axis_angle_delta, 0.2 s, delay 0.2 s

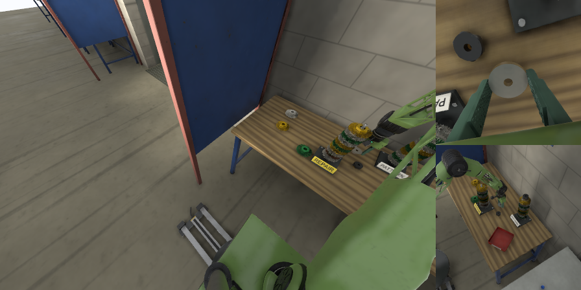R 936 -56 62, 0 0 -100, 5 100 0, 55. Base. Camera -5 244 801, 44 40 -81, 67 -74 0

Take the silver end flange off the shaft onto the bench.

position: 0.2 -0.2 -5.5; rotation: 0.25 -0.39 -0.88 0.3; gripper: 4.9
base: 0.0 0.0 0.0
